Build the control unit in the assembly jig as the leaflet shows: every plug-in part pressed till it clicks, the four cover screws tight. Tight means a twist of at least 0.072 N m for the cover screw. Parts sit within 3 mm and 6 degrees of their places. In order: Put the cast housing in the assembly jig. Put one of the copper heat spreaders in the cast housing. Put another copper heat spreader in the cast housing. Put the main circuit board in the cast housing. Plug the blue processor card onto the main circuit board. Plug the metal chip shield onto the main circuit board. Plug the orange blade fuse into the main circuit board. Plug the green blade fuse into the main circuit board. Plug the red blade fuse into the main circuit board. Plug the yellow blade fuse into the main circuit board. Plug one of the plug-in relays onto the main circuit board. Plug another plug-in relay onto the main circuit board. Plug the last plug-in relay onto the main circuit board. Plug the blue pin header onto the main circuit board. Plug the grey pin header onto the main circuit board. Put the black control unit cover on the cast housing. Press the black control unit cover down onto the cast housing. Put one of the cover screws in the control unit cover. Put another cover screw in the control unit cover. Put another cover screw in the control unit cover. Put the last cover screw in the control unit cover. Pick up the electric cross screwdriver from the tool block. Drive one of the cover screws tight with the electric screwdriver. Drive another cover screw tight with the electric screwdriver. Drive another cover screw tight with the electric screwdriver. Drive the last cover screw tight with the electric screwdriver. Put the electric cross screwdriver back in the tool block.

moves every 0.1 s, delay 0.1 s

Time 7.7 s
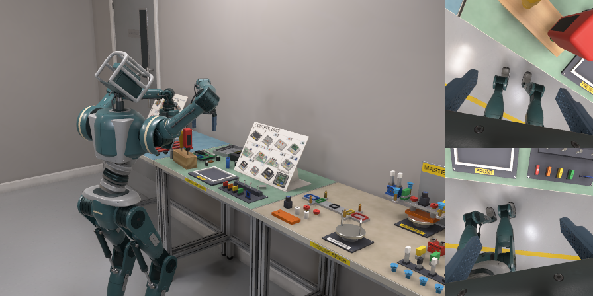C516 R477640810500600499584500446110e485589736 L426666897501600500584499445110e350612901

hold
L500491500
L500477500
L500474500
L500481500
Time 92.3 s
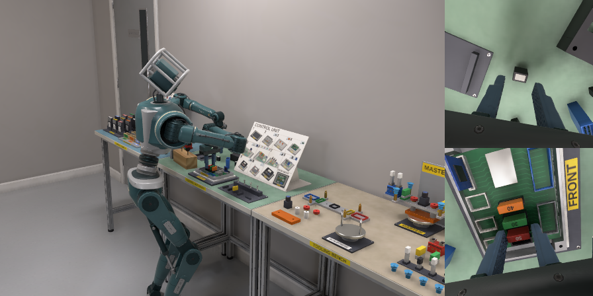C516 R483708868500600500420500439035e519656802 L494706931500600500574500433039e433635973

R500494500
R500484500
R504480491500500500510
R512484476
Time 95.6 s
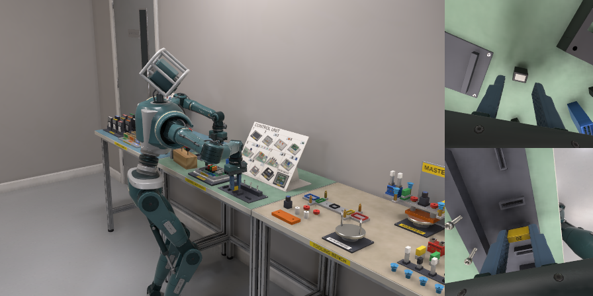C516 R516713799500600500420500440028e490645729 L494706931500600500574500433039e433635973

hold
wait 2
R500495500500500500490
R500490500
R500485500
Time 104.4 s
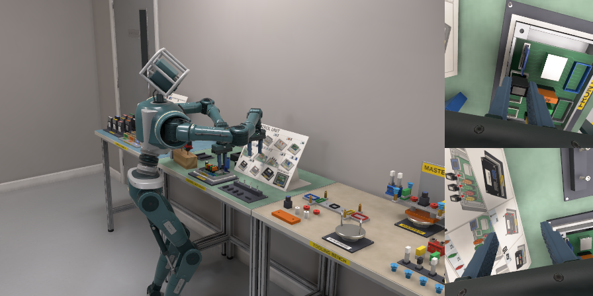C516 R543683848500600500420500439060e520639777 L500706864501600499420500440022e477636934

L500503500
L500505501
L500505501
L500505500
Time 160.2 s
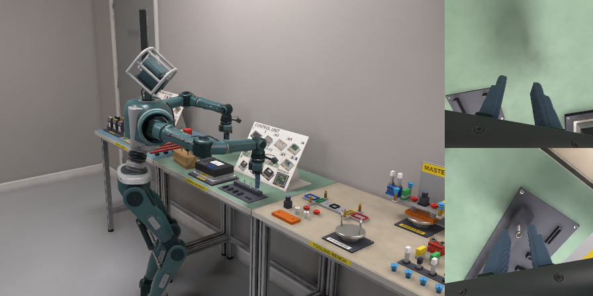C516 R543706791500600501487501401016e478646752 L507696937501600499522499402035e442634977

hold
hold
hold
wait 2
R500494500500501501500
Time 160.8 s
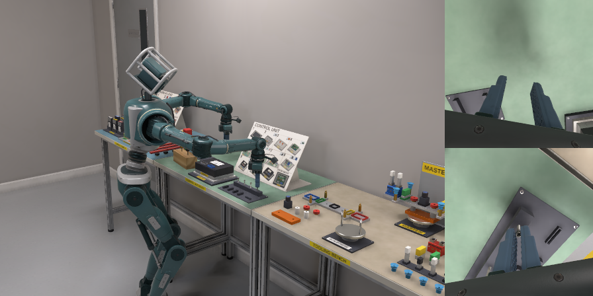C516 R543706791501600501487501401008e479646752 L507696937501600499522499402035e442634977

R500487500
R500479500
R498475502
R487473510
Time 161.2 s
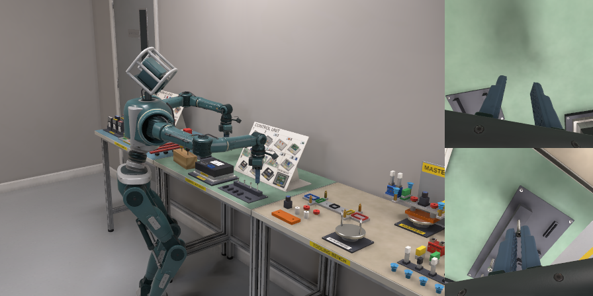C516 R543698791500600501486501401008e479643752 L507696937501600499522499402035e442634977

R473474520
R462477530
R455482537
R453486541
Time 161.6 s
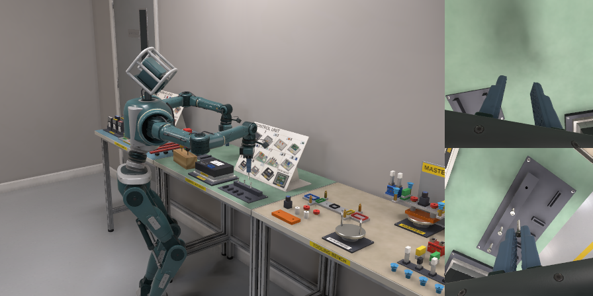C516 R527688803500600500486500401008e476641749 L507696937501600499522499402035e442634977

R453489542
R453491543e509495509
R453492543
R453491543
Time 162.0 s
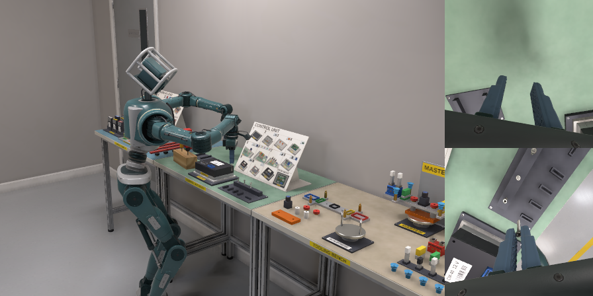C516 R506684821500600500486500401008e479639752 L507696937501600499522499402035e442634977

R454492541
R463497533
R475503523
R487509512
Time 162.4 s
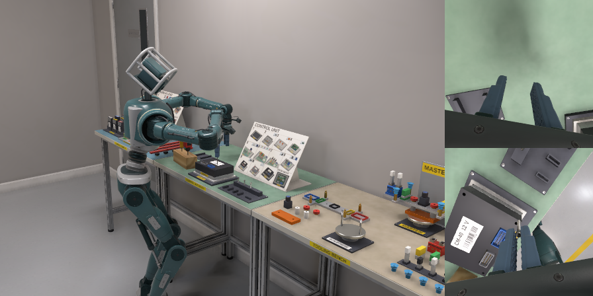C516 R491682834500600500486500401008e485639759 L507696937501600499522499402035e442634977

R495512504
R499508501
hold
hold
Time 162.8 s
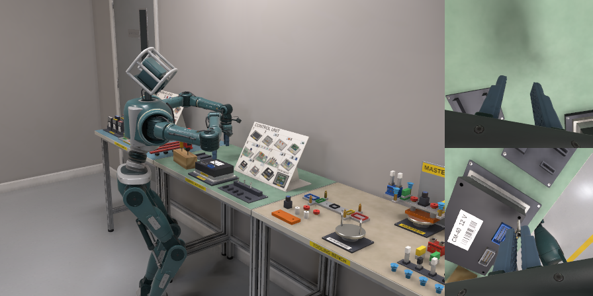C516 R489686836500600500486500401008e486641761 L507696937501600499522499402035e442634977

hold
R500502499
R500505499
R500506500
R500506500
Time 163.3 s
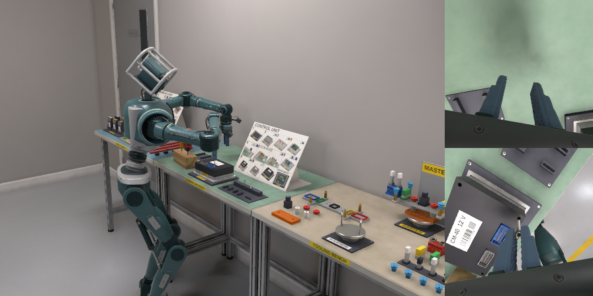C516 R489687836500600500486500401008e486642761 L507696937501600499522499402035e442634977

R500506500
R500505500
R500505500
R500506500
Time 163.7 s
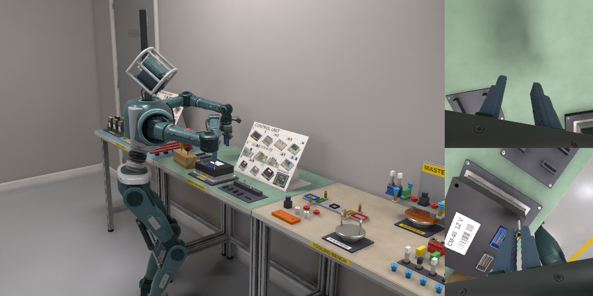C516 R489690836500600500486500401008e486643761 L507696937501600499522499402035e442634977

R500504500
hold
hold
R500511500
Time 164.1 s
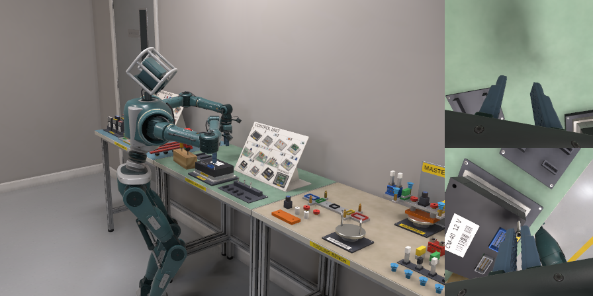C516 R489691836500600500486500401008e486643761 L507696937501600499522499402035e442634977

R499521500
R500521500
R500514500500500500510
R500508500500500500506
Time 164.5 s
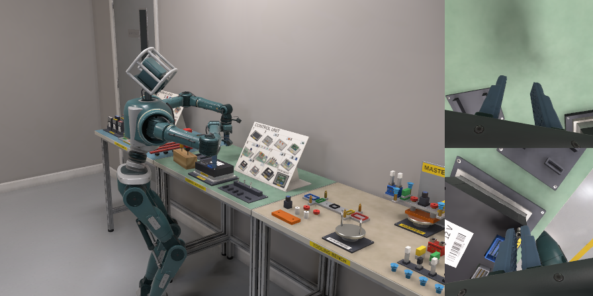C516 R489699836499600500486500401009e485647761 L507696937501600499522499402035e442634977

hold
hold
R500499500
R500493500
R501487499500501500511
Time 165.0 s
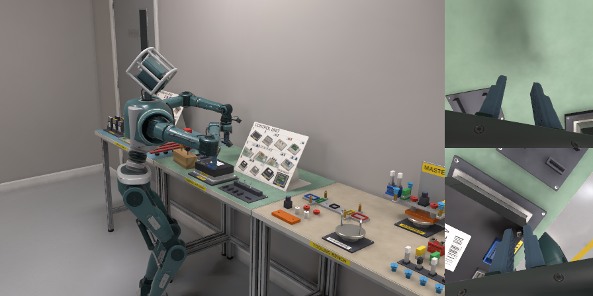C516 R489699836499600500486500401014e485647761 L507696937501600499522499402035e442634977

R508488493500504500500e497490493
R517492486500509500500
R530497477500515500500
R541501469500520500500
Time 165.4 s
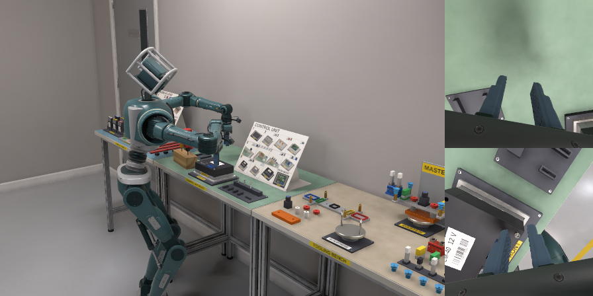C516 R494694832499600500477500403025e482644756 L507696937502600499522499402035e442634977

R546503464500522500500
R546502464500521499500
R546503464500521499500
R546504464500522499500
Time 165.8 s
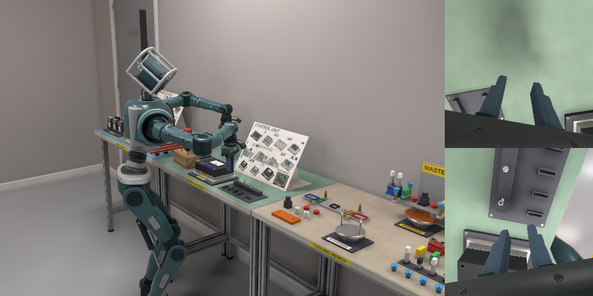C516 R514695817500600501447501415025e477643750 L507696937501600499522499402035e442634977

R545504465499522500500
R542503468499521500500
R528504479500514499500
R514506490500507499500
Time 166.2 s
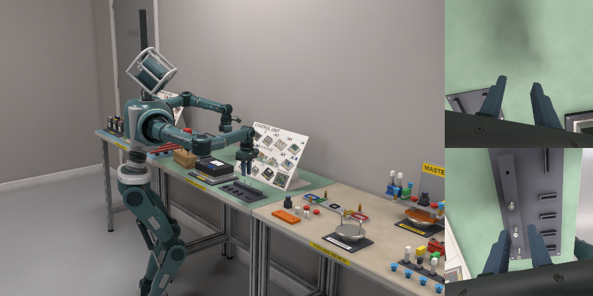C516 R532697804499600501425500434025e478644751 L507696937501600499522499402035e442634977

R505505497
R501502500
hold
hold
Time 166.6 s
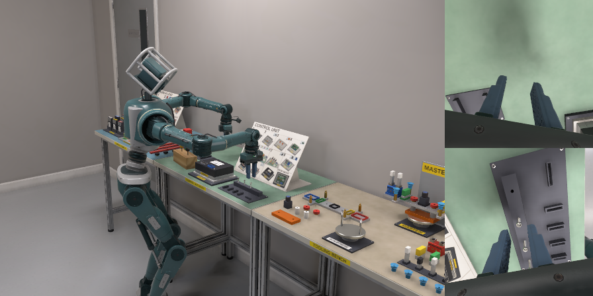C516 R535698801500600501421501439025e478644752 L507696937501600499522499402035e442634977

R500510500
R500519500499500499500
R500519500
R500513500500500500500
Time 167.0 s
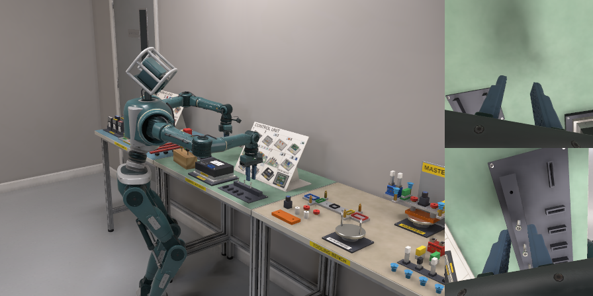C516 R535704801501600500421501439025e478646752 L507696937501600499522499402035e442634977

R500506500
R500502500
hold
R499500500500500500475
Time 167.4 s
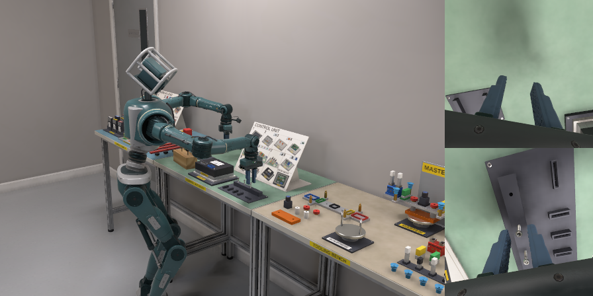C516 R535706801501600501421501439025e478647752 L507696937501600499522499402035e442634977

hold
R500500500
hold
hold
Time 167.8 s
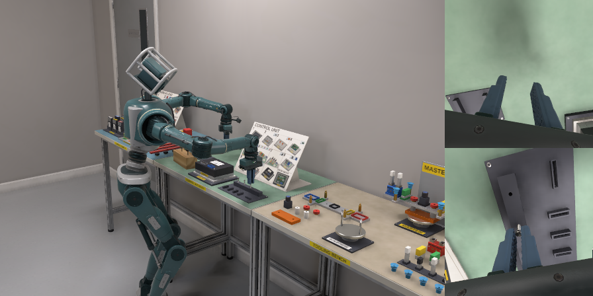C516 R535706801501600501421501439008e478647752 L507696937501600499522499402035e442634977

hold
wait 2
R500494500500501500500
R501487500
R501480500
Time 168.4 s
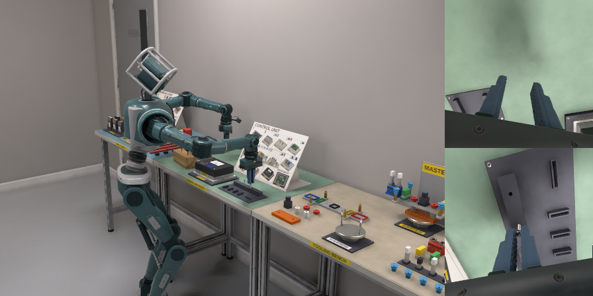C516 R535704801501600500420501440008e478646752 L507696937501600499522499402035e442634977

R499475502e502487500
R493472516e505489504
R487472533e510493511
R481476547e514494516
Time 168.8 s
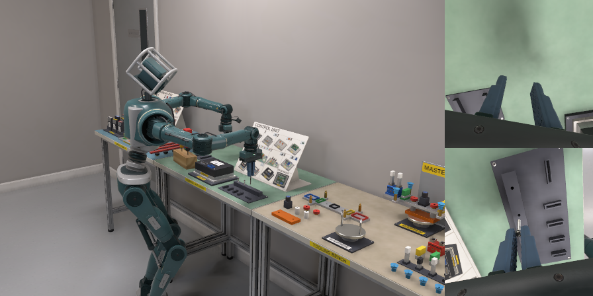C516 R533693806501600500420501440008e480642754 L507696937501600499522499402035e442633977

R477481554e517494521
R474485557
R474487558
R474490558
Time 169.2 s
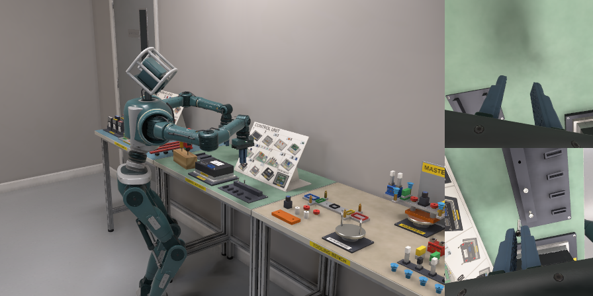C516 R524686826501600500420501440008e486640762 L507696937501600499522499402035e442634977

R475491556
R480495545
R486501531
R493508515
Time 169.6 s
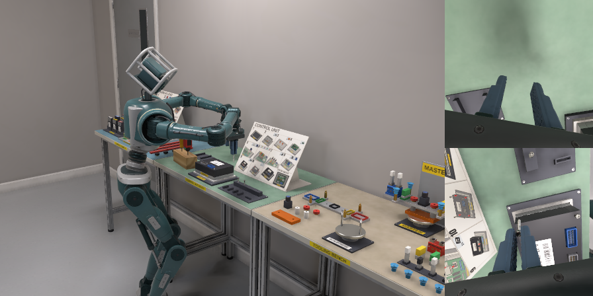C516 R513682850501600499420500440008e495639780 L507696937501600499522499402035e442634977

R498512504
R500508500
hold
hold
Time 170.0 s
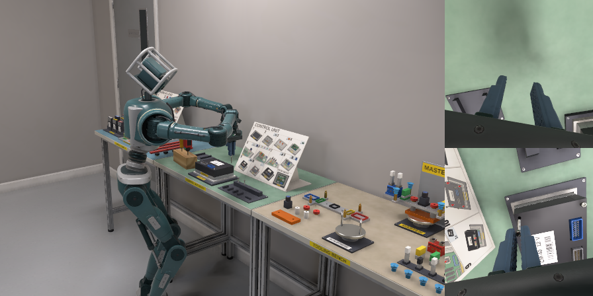C516 R512686853500600500420500440008e495641780 L507696937501600499522499402035e442634977

R500500500
R500503500
R499505500
R499505500
R500505500
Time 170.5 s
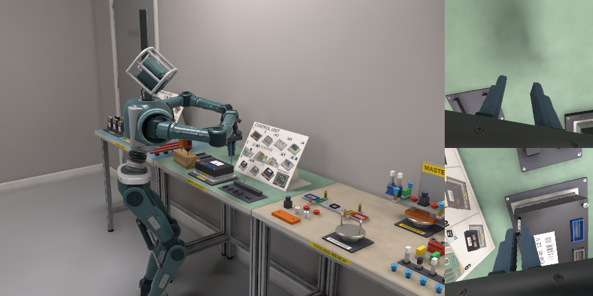C516 R512687853501600500420500440008e495642780 L507696937501600499522499402035e442634977

R500506500
R500506500
R500506500
R500504500
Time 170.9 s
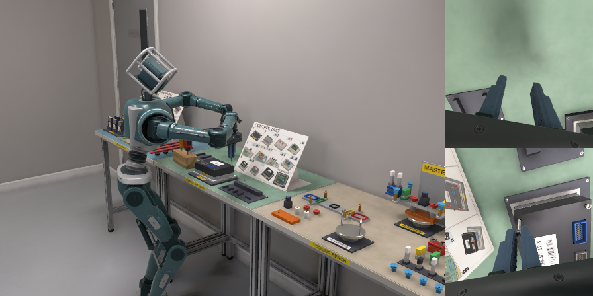C516 R512689853500600500420500440008e495643780 L507696937501600499522499402035e442634977

hold
hold
R499511500
R499521499
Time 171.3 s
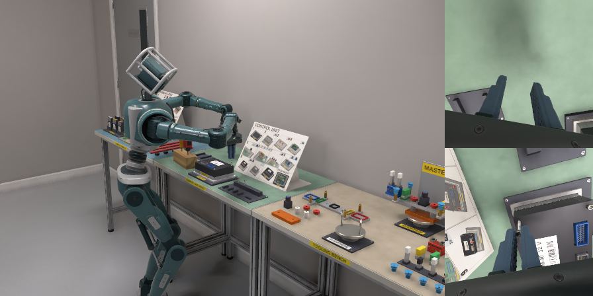C516 R512690853500600500420500440008e495643780 L507696937501600499522499402035e442634977

R499521499
R500515500500500500510
R500508500500500500506
hold
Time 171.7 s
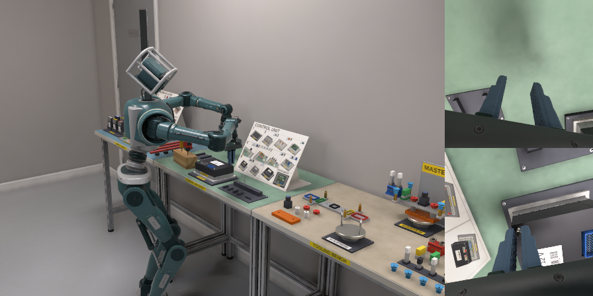C516 R511699853500600500420500440017e494647780 L507696937501600499522499402035e442634977

hold
R500499500
R500493500
R500487499500500500511
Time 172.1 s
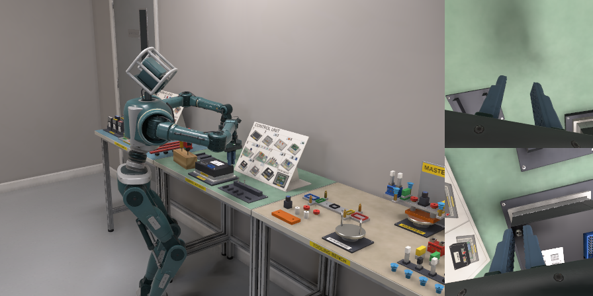C516 R511699853500600500420500440014e494647780 L507696937501600499522499402035e442634977

R502489490
R506494478
R511499461
R514503448500499501500
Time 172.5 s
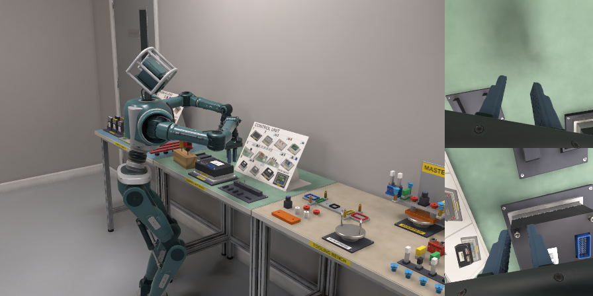C516 R513694846501600500420500440025e491645772 L507696937501600499522499402035e442634977

R515506443
R514506446
R509507464500500500500
R504507483
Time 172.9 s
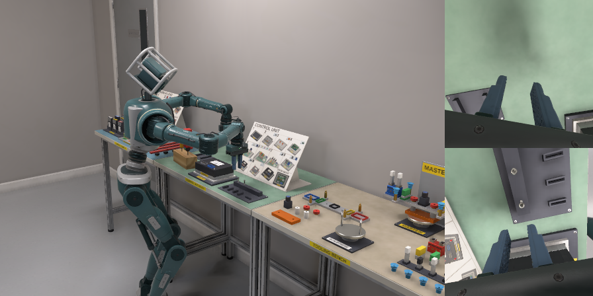C516 R519697823500600501421500439025e482645757 L507696937501600499522499402035e442634977

R502505495
R501502499
hold
hold
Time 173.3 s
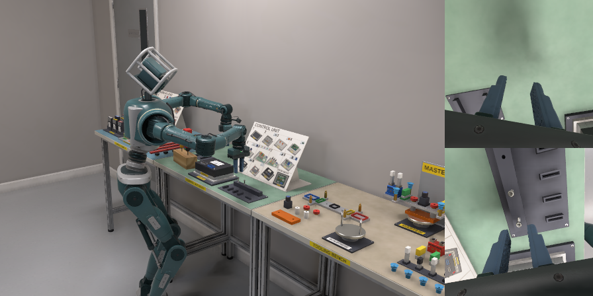C516 R520699821500600501421500439025e482645756 L507696937501600499522499402035e442634977

R500510500
R500519500500500499500e499502499
R500518500e499502499
R500512500
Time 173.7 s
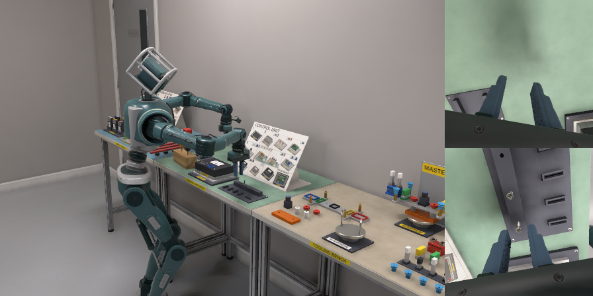C516 R520704821500600501421501439025e482646756 L507696937501600499522499402035e442634977

R500507500
hold
hold
R500500501500501500475
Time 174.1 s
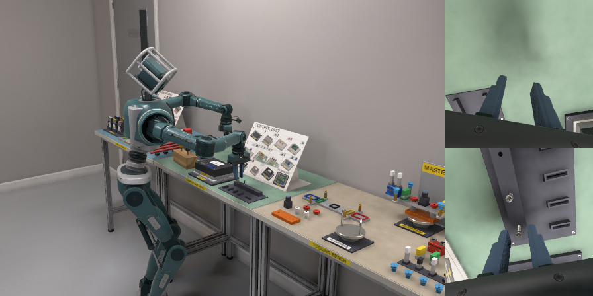C516 R520706821500600501421501439025e482647756 L507696937501600499522499402035e442634977

hold
R500500500500500500500
hold
hold
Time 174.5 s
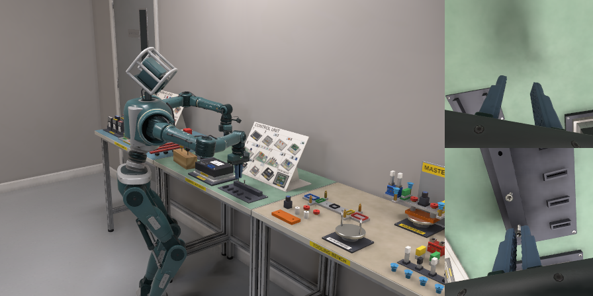C516 R520706821500600501420501440008e482647756 L507696937501600499522499402035e442634977

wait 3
R500493500
R500486500
R500480500
R498475502
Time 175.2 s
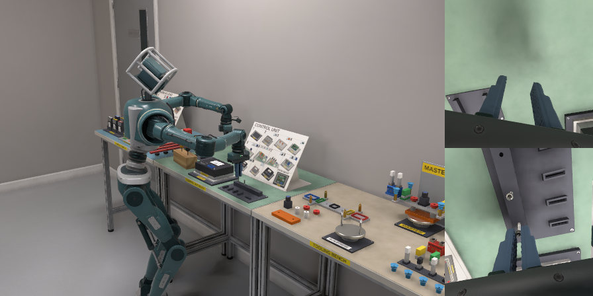C516 R520702821500600501420501440008e482645756 L507696937501600499522499402035e442634977

R491473516
R484473533
R478476546
R474479553
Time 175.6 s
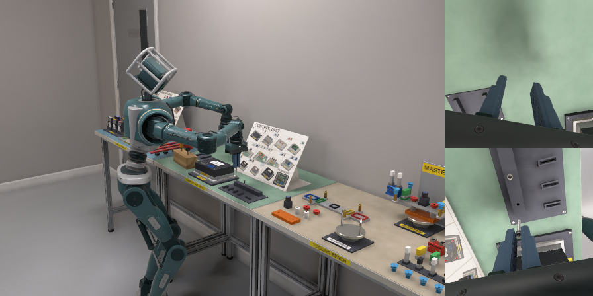C516 R515691830501600500420501440008e487642763 L507696937501600499522499402035e442634977

R471482556
R471485557
R471489557e518491552
R471492558
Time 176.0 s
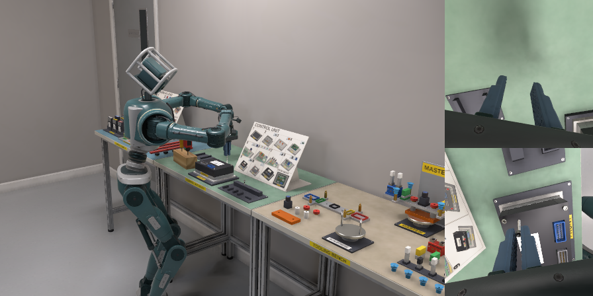C516 R502683854501600500420500439008e496639784 L507696937501600499522499402035e442634977

R471494558
R472496556
R477501544
R484507530
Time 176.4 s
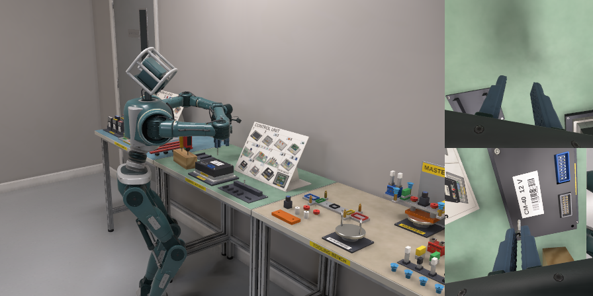C516 R490681879501600499420500439008e499637807 L507696937501600499522499402035e442634977

R493511515
R498512505
R500508500
hold
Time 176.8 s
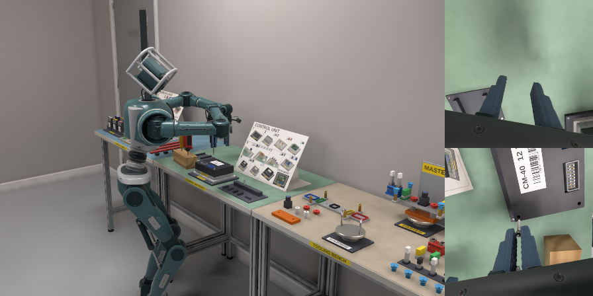C516 R487685885501600500420500440008e499639811 L507696937501600499522499402035e442634977

hold
hold
R500501500
R501503500
R501505501
